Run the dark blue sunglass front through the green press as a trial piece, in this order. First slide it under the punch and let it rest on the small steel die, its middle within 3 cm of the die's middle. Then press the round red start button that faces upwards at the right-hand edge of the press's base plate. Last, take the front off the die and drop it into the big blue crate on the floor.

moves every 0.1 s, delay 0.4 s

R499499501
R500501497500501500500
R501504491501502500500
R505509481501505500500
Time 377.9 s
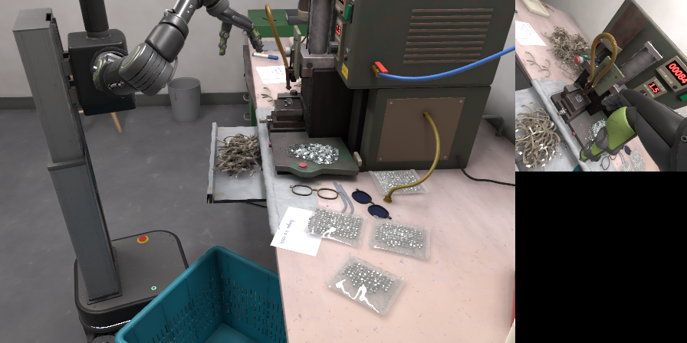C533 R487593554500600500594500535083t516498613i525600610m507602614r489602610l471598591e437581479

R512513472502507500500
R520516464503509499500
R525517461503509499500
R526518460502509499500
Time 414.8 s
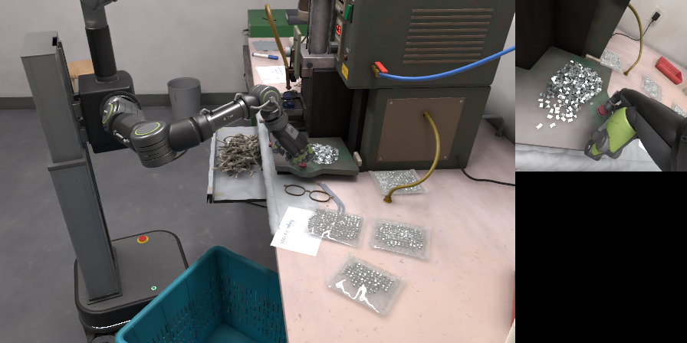C533 R523660512487596523592521467031t519519598i519582597m507550570r488546564l474544558e436626475

R500502501
R499504501
R499505501
R499505500
R500505500
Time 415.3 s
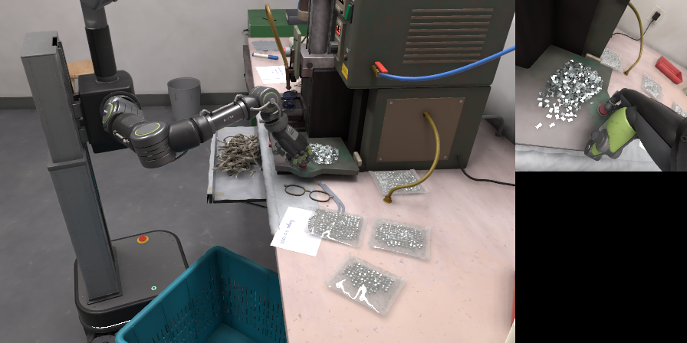C533 R524661512487596523592521466031t519519598i519582597m507550570r488546564l474544558e436626475

R499507501
R499509501i499501501
R499510501
R499512501i499502502
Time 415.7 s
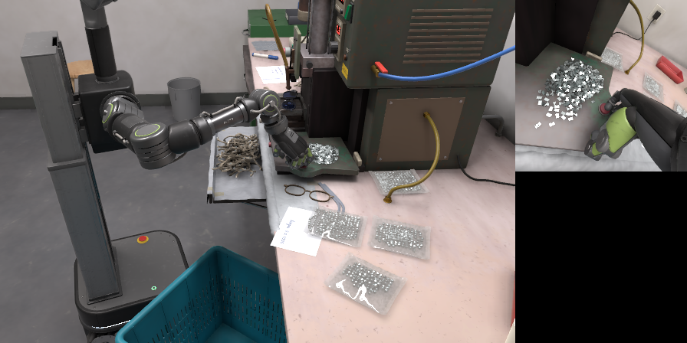C533 R524663512487597523592520466030t519519598i519581596m507550570r488546564l474544558e436627474

Ri499502503
R500499501500500501500
R500499501500500502500i499503503
Ri499504503
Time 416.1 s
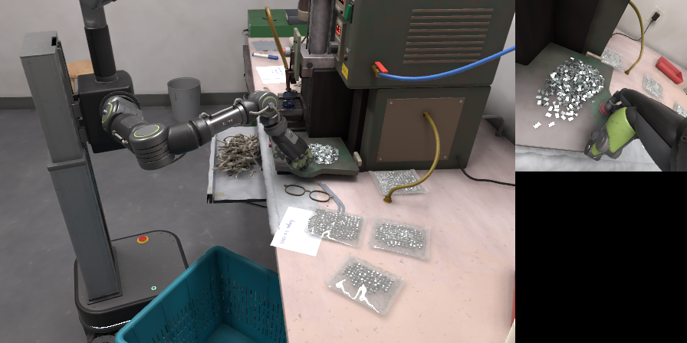C533 R524664512489597523592518466030t519519598i519581596m507550570r488546564l474544558e436627474

R499504501
hold
hold
R498493501501500503500i499504501
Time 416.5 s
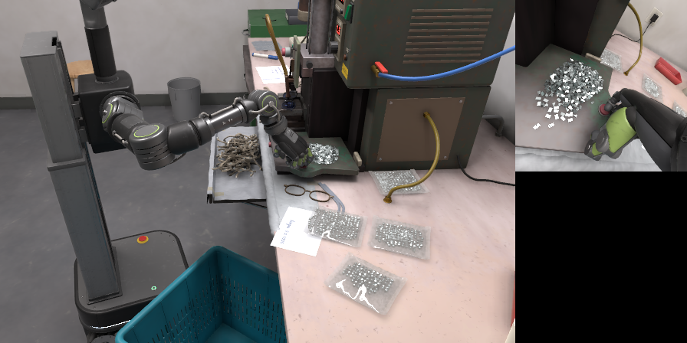C533 R524663512489597523592518466030t519519598i519580597m507550570r488546564l474544558e436627474

R498482501i499505501
R499483501i500502500
R499491501i500498499
hold
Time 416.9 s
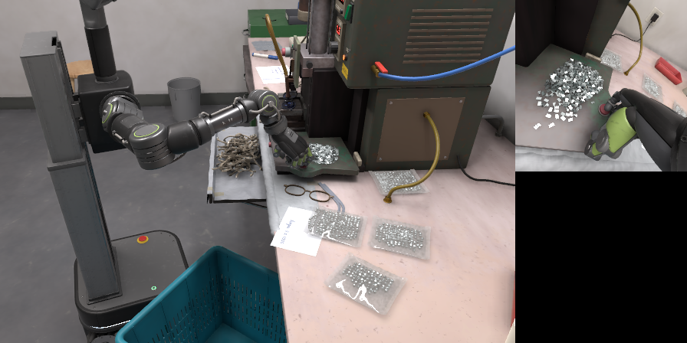C533 R523662512488597523592520466031t519519598i519583599m507550570r488546564l474544558e436627474

hold
Ri500499499
hold
hold
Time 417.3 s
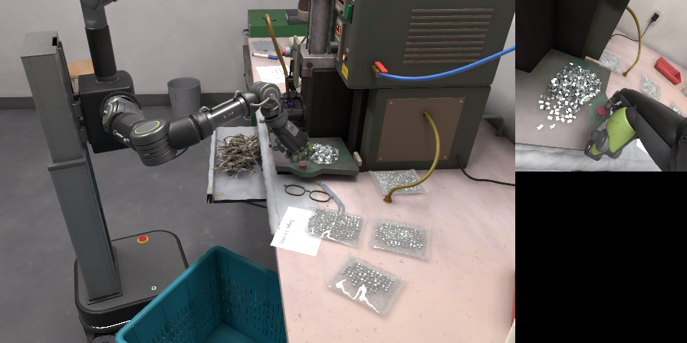C533 R523657512487596523592521466031t519519598i519583598m507550570r488546564l474544558e436625475

R500500500
hold
hold
hold
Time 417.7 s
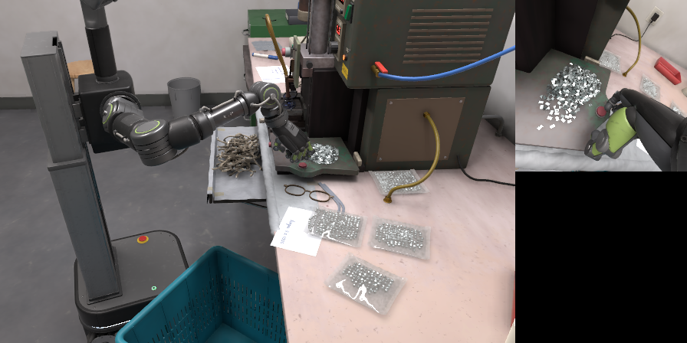C533 R523657512486596523592521466031t519519598i519582597m507550570r488546564l474544558e436625475

R500492504
R500483507
R500474513499500499500
R500471518499500498500
R500473525499501497500
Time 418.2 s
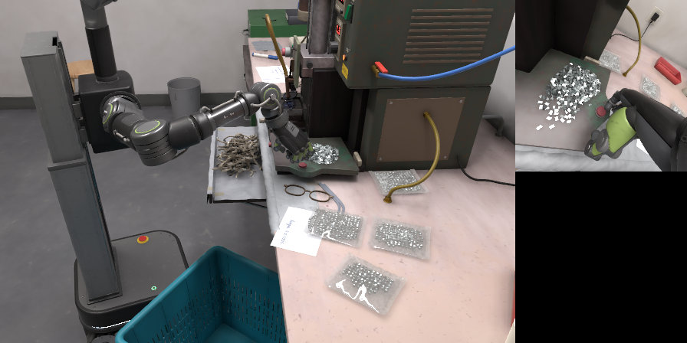C533 R524658512486596523592521466031t519519598i519582597m507550570r488546564l474544558e437624475

R499478531499502496500
R497486535499502495500
R497492538499502494500
R497496539499502494500
